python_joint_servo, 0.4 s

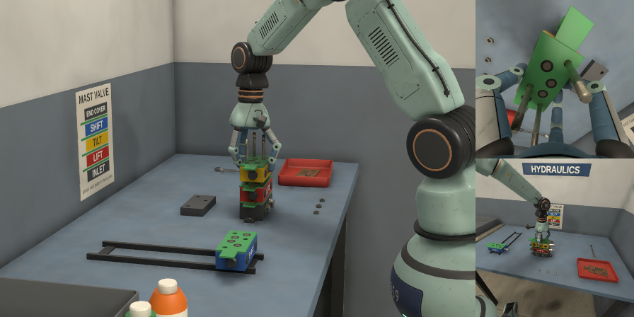R joints 57 22 101 14 52 -41, 267 -401 118, 3 2 -100, 91 -40 2, 41, tips 0 -54 146, 10 12 142, -10 12 143. Torso joints 199. Base. Camera 583 1232 505, -17 -96 -22, -98 17 0
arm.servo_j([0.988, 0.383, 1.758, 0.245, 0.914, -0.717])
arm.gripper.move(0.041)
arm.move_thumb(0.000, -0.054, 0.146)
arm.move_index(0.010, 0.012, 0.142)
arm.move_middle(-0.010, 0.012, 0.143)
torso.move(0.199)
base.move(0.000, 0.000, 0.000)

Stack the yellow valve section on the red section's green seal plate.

arm.servo_j([0.985, 0.402, 1.767, 0.250, 0.888, -0.722])
arm.gripper.move(0.039)
arm.move_thumb(0.000, -0.055, 0.146)
arm.move_index(0.011, 0.013, 0.142)
arm.move_middle(-0.011, 0.013, 0.142)
